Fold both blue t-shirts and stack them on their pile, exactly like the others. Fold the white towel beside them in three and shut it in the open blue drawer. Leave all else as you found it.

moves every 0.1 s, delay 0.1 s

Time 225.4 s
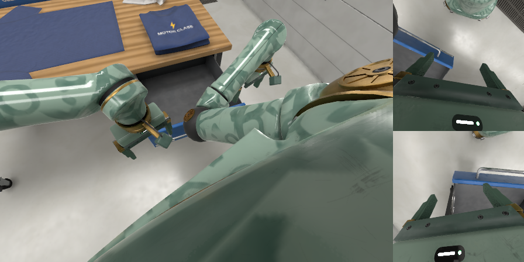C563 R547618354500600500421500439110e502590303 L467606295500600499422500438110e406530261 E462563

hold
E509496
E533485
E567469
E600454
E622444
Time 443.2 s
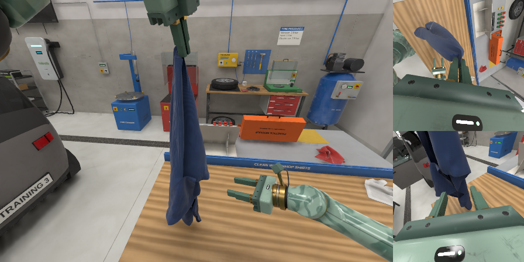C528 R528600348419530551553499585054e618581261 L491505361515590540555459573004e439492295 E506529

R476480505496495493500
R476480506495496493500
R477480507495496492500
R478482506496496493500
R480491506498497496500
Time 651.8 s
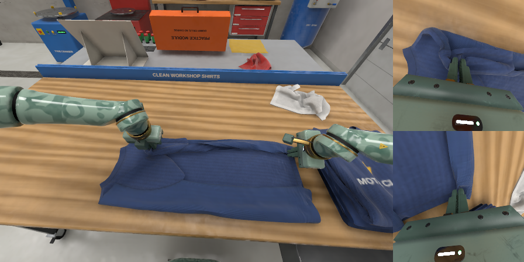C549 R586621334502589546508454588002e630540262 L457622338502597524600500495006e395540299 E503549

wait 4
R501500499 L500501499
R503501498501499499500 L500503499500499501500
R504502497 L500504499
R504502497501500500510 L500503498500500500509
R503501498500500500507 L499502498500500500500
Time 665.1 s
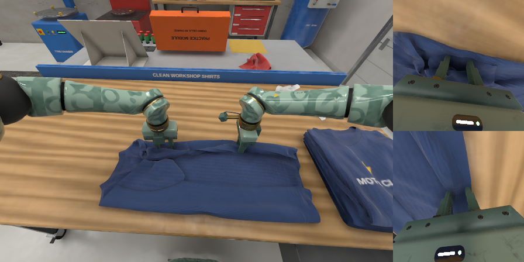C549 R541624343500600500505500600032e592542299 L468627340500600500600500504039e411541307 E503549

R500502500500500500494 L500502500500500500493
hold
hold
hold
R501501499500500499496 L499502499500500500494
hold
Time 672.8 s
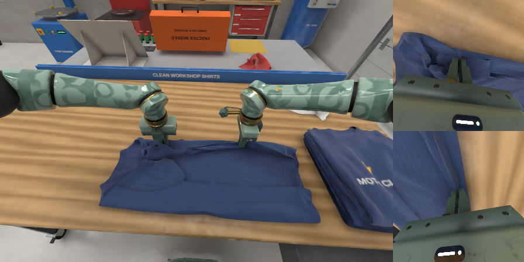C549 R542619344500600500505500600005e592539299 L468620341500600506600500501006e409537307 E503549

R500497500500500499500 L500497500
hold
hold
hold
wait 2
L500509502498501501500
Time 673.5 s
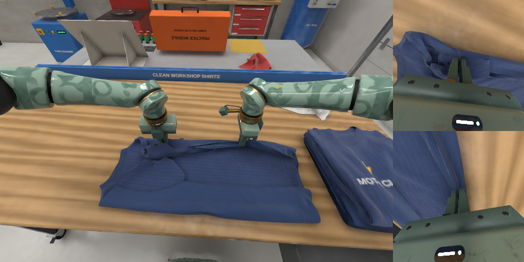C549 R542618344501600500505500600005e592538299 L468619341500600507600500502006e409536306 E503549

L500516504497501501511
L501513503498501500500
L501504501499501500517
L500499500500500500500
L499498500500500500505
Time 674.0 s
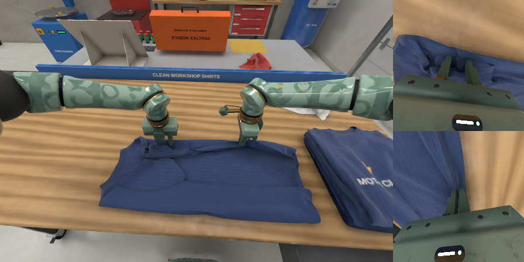C549 R542618344501600499505500600005e592538299 L468624343499600503600501500034e411539307 E503549

L500492499499504500500
L500484498498507500505
L500480497498509500500
L499481497498510500500
L499487496499513500500
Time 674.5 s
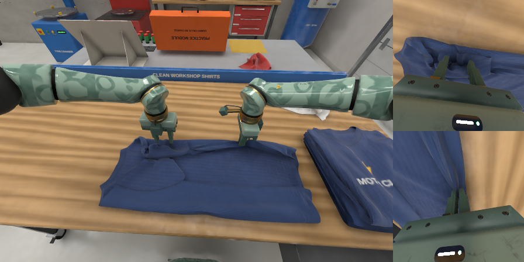C549 R542618344501600499505500600005e592538299 L468617342500600501599500489044e410535307 E503549

L499495495500517501500
L498498495500518501500
L498499495500518500503
L498499495500518500500
L498498495500519500500
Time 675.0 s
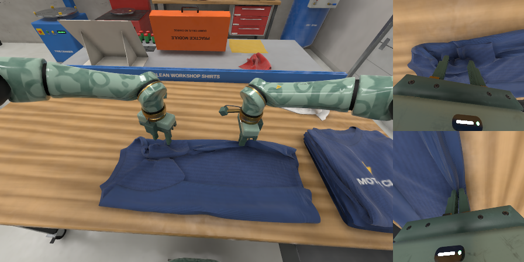C549 R542618344501600499505500600005e592538299 L467615340500600500591501459047e409532306 E503549

L499498495500519500500
L498499495500518500500
L498499495500518500500
L498498495500518500500
L498498495500518501503
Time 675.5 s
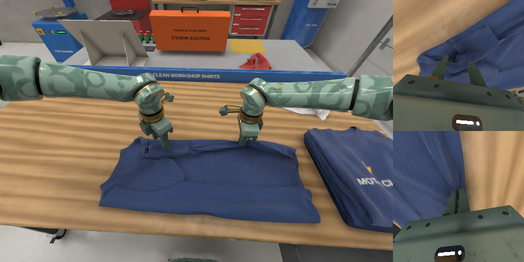C549 R542618344501600499505500600005e592538299 L466614337500600500571500430047e408530305 E503549

L498498495500518501500
L499498495500519500500
L498499495500519500500
L498499495500518500500
L498498495500518500500
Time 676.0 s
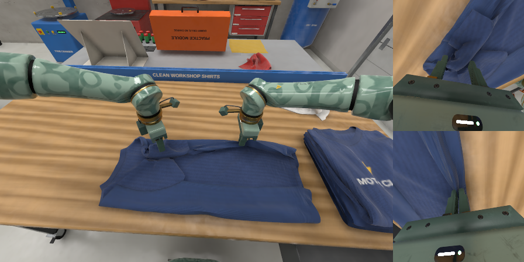C549 R542618344501600499505500600005e592538299 L465613335500600501543501410050e406529305 E503549

L498498495500518500500
L498498495500518500503
L498499495500518500500
L498499495500517500500
L499499497500511500500
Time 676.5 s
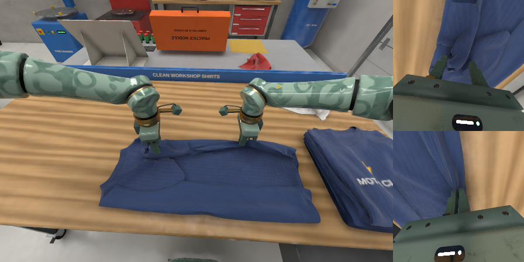C549 R542618344501600499505500600005e592538299 L464613333500600501510501401053e405527304 E503549

hold
L500499499
hold
L500500500500500500496
L499505503
L499510505500501501497
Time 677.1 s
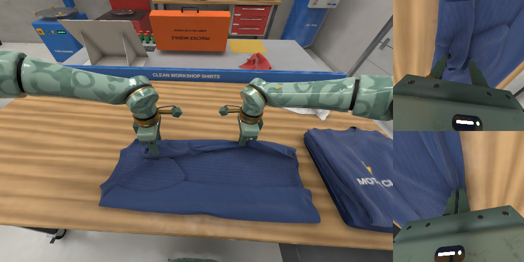C549 R542618344501600499505500600005e592538299 L464613332500600500503500400049e404526304 E503549

L498512506
L498512506500501500500
L499513503500501500500
L500515500
L500515500500500500500
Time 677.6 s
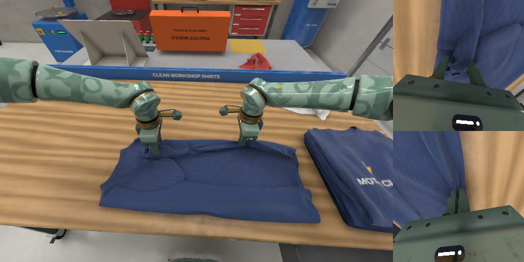C549 R542618344501600500505500600005e592538299 L463619335500600500502500400046e406530305 E503549

L500514500
L500509500
hold
hold
hold
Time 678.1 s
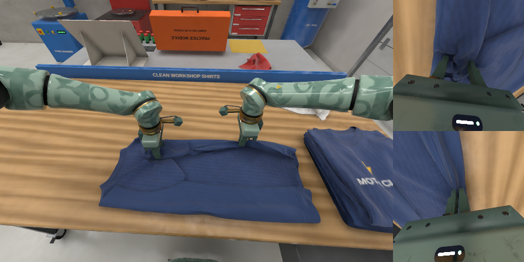C549 R542618344501600500505500600005e592538299 L463625335500600500502500400046e407534306 E503549

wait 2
L500500500500500500490
L500500500500500500490
L500500500500500500493
L500500500500500500490
L500500500500500500492
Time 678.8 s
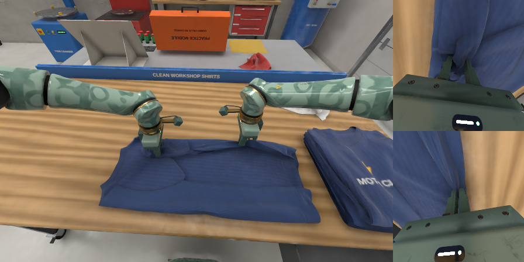C549 R542618344501600499505500600005e592538299 L463625335500600500502500400029e407534306 E503549

L500500500500501500490
L500500500500501500492
L499500500500500500492
hold
L500500500501500500495
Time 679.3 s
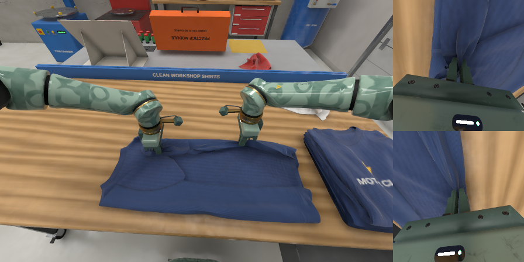C549 R542618344501600499505500600005e591538299 L463625335500600499501499400008e407534306 E503549

hold
L500500500
hold
hold
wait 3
R500499501 L500493502500500499500
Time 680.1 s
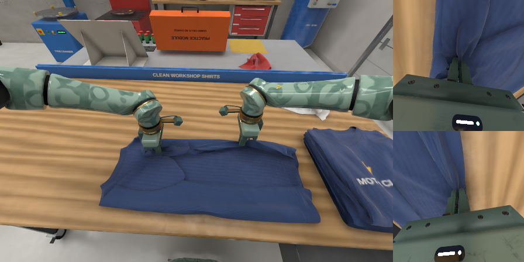C549 R542618344501600499505500600005e591538299 L463625336500600500501500400005e407534306 E503549

R499498502 L500486504
R499497502501499501500 L500483505
R500497501 L500483506
R500497501 L501483506499501500500
R500497502 L501483506
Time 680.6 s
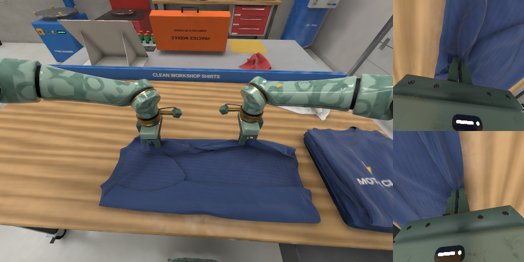C549 R542617345500600500504500600005e591538299 L463617339500600500501500400005e407530305 E503549

R500497503 L501484510501500500500e504487500
R500497504 L501484514503500500500e504488500
R500497505 L501484516503500500500
R500497505 L500484517503500500500
R500497505 L501484517503500500500
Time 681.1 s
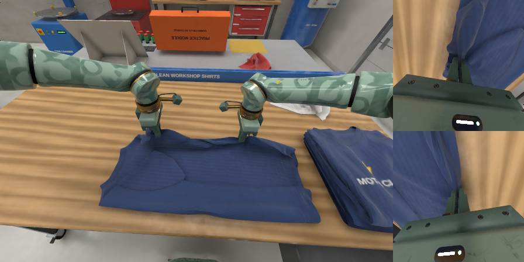C549 R542616347500600500504500600005e591537300 L464609345501600503501503400005e409525305 E503549

R500497505 L501485515503500500500
R500498503 L501490509503500500500
hold
L500499500
hold
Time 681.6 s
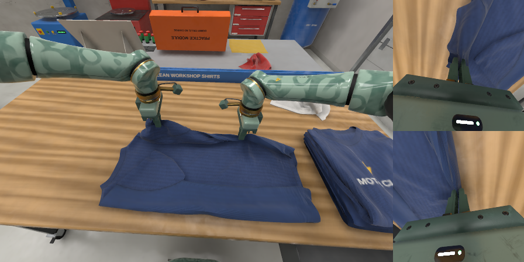C549 R542615349500600500504500600005e589537300 L464604351501600507501507400005e410523305 E503549

hold
hold
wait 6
R500499502 L500499508502500500500
R500499504 L501499517504500500500
R499499505 L501498522505500500500
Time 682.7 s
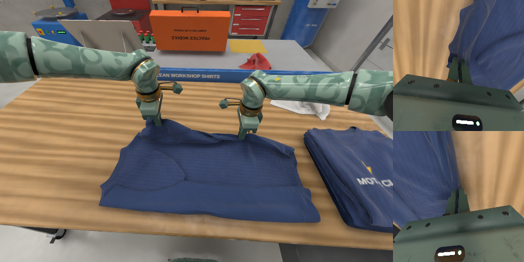C549 R542615349500600500504500600005e589537300 L464604353501600509501509400005e411523306 E503549

R499498505 L501498522505500500500
R500498506 L501498521505500500500
R500499506 L501498520505500500500
R499500505 L501500519505500499500
R499500504 L501503518506500499500
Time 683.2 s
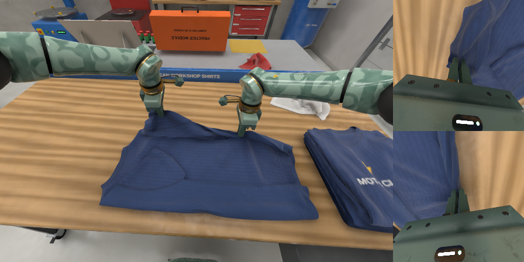C549 R542615353500600500504500600005e587537301 L465604365501599517501517401005e415525307 E503549

R500501504 L501504518506500500500
R500501505 L502503517505500500500
R500501505 L502503517505500500500
R499500504 L501503516505500500500
R499500502 L500502510
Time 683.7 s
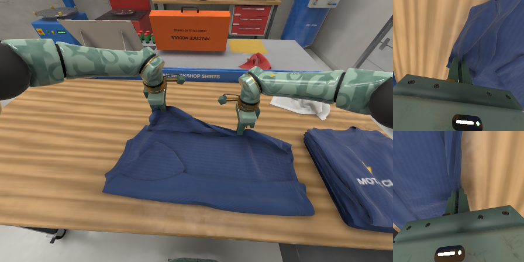C549 R541616355500600500504500600005e585538302 L466606374501597525501525403005e419528309 E503549

hold
L500499500501500500500
hold
hold
L500499499
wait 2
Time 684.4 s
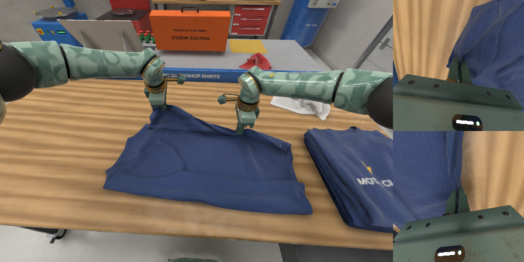C549 R541616356500600500504500600005e584539302 L466607376501596527501527404005e420530309 E503549

hold
R500499499 L499504495
R501500498 L499509491
R501500497 L499511489
R501500497500501500500 L499511489
R500500497 L499512489
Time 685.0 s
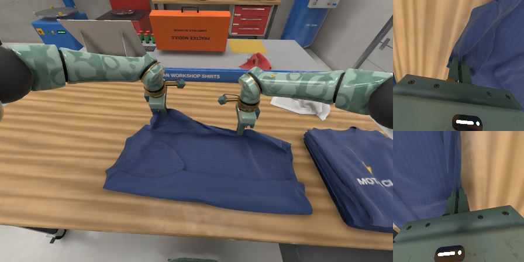C549 R541616355500600500504500600005e585539302 L465610373501596527501527404005e418530309 E503549

R500500497 L498512490
R500500497 L498511490
R500500497 L499510490
R500501497 L499509490
R501501497 L499509490
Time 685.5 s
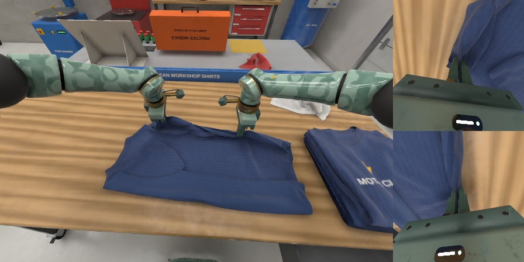C549 R542616354500600500505500600005e586538301 L465616368501596527501527404005e415532308 E503549

R501500497 L499510491
R500500497 L499510491
R500500497 L499510490
R500501497 L499509491
L500506494
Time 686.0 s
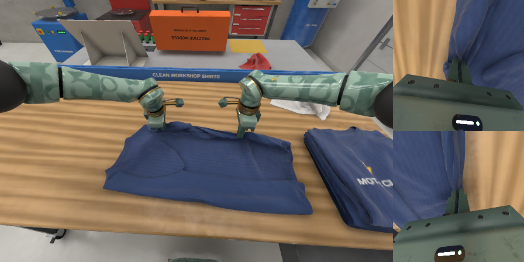C549 R542617352500600500505500600005e587539301 L464622363501596527501527404005e413535308 E503549

hold
hold
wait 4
L499500499501500500510
L499501499501500500517
L500501499
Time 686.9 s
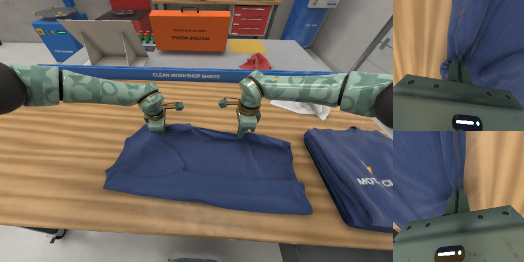C549 R542617352500600500505500600005e587539301 L464623361501596528501528404013e412535308 E503549

L500499499500499499504
L500492498499497499500
L500484497498494498504
L500480497498492498500
L500481497497492498500
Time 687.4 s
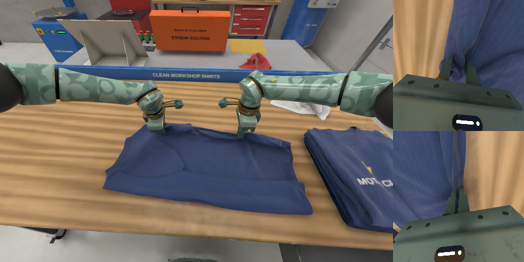C549 R542617352500600500505500600005e587539301 L464621361502596527506526404030e411534307 E503549

L498487499498489497500
L497492501499485497500
L497495501499484497500
L497495501499484496503
L496496501499484496500
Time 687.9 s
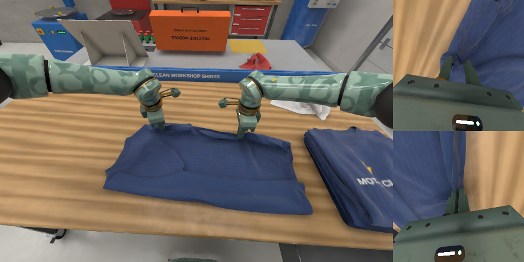C549 R542617352500600500505500600005e587539301 L463614361501597524529523407030e410531307 E503549

L497496501499484496500
L497496501499484496500
L497495500500484497500
L497495501500484497500
L497495501499484496503
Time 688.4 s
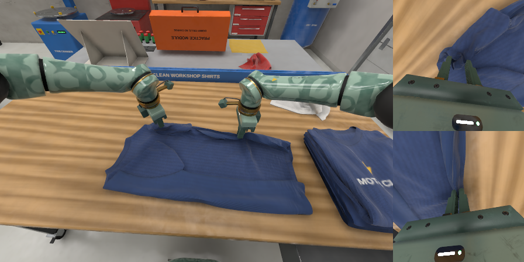C549 R542617352500600500505500600005e587539301 L461612361500597523558518420033e409531306 E503549

L496496501499484496500
L496496501499485496500
L497495501499485496500
L498495501500485497500
L498497500500490498500
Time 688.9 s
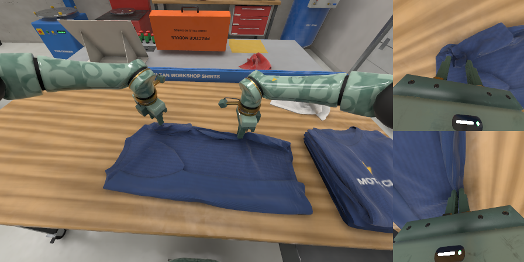C549 R542617352500600500505500600005e587539301 L460610362501598521580512441036e407532305 E503549

hold
hold
hold
L500501501499508501500
L500502503499514503500
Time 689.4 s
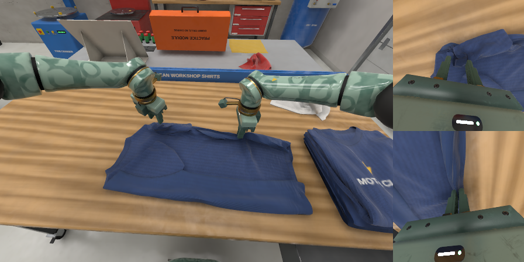C549 R542617352500600500505500600005e587539301 L459609362501598521585510448036e407532305 E503549

L500503504499517503500
L500503503498517503497
L500503503498517503500
L500503503498516502500
L500503503499516502500
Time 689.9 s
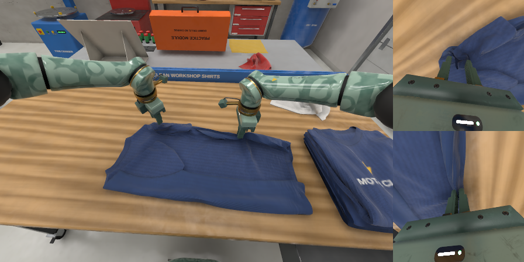C549 R542617352500600500505500600005e587539301 L459611364502598518565512425033e409532306 E503549

L500503503499517503500
L500503503498517503500
L500504503498516503497
L499504504499516503500
L499503504499517502500
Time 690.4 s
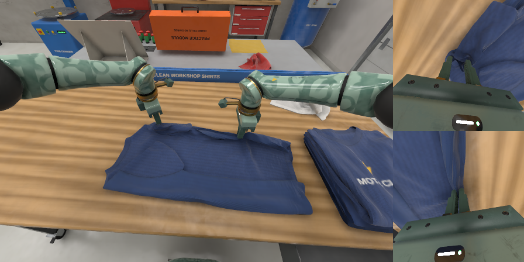C549 R542617352500600500505500600005e587539301 L459613366502599513538512408030e412534308 E503549

L499502503498517502500
L500503503498516503500
L500503504499516503500
L499504503499515503500
L499508501499510502500
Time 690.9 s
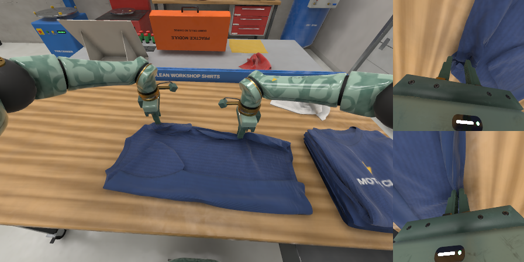C549 R542617352500600500505500600005e587539301 L459615369501599510508510401030e416535309 E503549

L500511500
L500513500
L500513500
L500514500
L500512500
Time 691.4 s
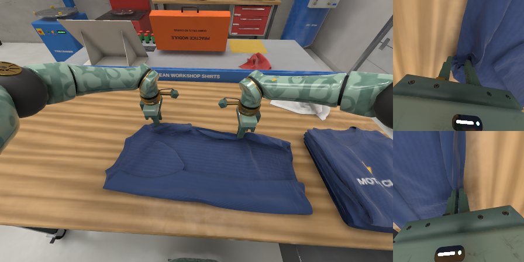C549 R542617352500600500505500600005e587539301 L458622369500600509498509400030e419539310 E503549

L500508499
hold
hold
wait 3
L500500499500500500491
L500500499500500500484
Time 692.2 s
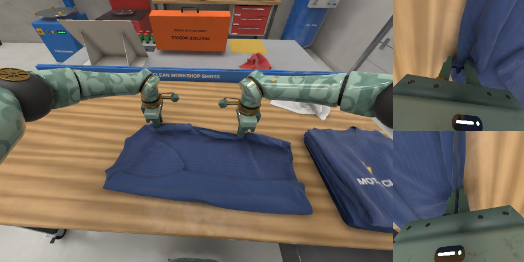C549 R542617352500600500505500600005e587539301 L458625369500600509499509400030e419541310 E503549

hold
L500499500500500500493
L500499500500500500493
L501500499500499500495
hold
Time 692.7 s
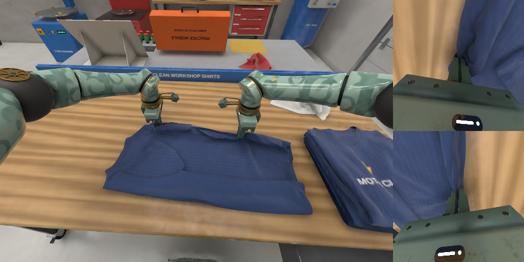C549 R542617352500600500505500600005e587539301 L458625369500600509499509400004e420541310 E503549

hold
hold
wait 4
L500493501
L500487502501500499500
L500484502
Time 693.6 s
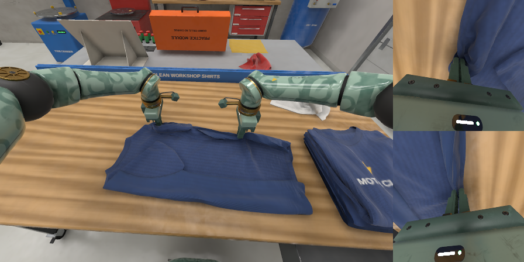C549 R542617352500600500505500600005e587539301 L459623369500600509500509400002e420541310 E503549

L500485501501500500500
L500485501501500500500
L500484502
L500484502501501500500
L500486501
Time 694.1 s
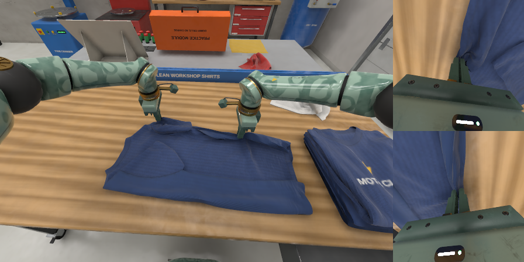C549 R542617352500600500505500600005e587539301 L459615371501599511499511401002e418536309 E503549

L500491500
hold
hold
hold
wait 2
R501506503500499500500 L500498501502499500500
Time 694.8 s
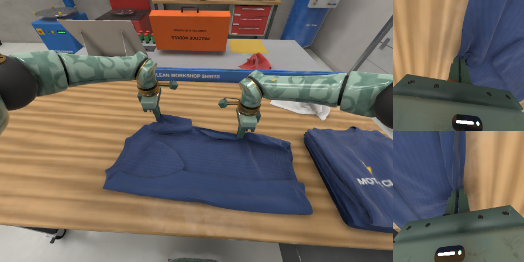C549 R542617352500600500505500600005e587539301 L459612371501599512499512401002e417534309 E503549

R501512507500499500510 L500496502503499500500
R500509506500500500508 L500496503
R500503502500500500511 L501497502501500500500
R500499501 L501497501502500500500
R500498500500500500505 L501495502502500500500
